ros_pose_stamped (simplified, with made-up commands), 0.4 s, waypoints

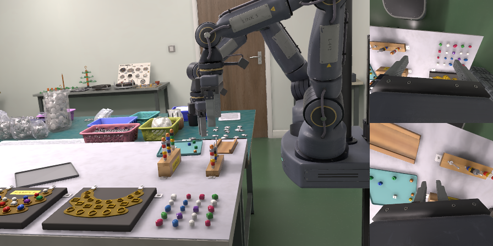R 458 3 958, -1 0 -100, -36 93 0, 22. L 363 330 1079, 0 0 -100, 0 100 0, 110. Base. Camera 208 1390 1297, 22 -95 -21, -98 -20 -8
right_pose: {position: {x: 0.4579, y: 0.0035, z: 0.9578}, orientation: {x: 0.184, y: -0.983, z: -0.002, w: 0.002}}
right_gripper: {position: 0.0225}
left_pose: {position: {x: 0.3629, y: 0.3303, z: 1.0793}, orientation: {x: 0.000, y: -1.000, z: 0.000, w: 0.001}}
left_gripper: {position: 0.1100}
base: {forward: 0.0000, left: 0.0000, turn_left: 0.000}

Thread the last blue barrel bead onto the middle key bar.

right_pose: {position: {x: 0.5296, y: -0.1343, z: 0.9111}, orientation: {x: 0.130, y: -0.992, z: 0.000, w: 0.004}}
left_pose: {position: {x: 0.3629, y: 0.3304, z: 1.0793}, orientation: {x: 0.000, y: -1.000, z: 0.000, w: 0.001}}
base: {forward: 0.0001, left: 0.0000, turn_left: 0.000}
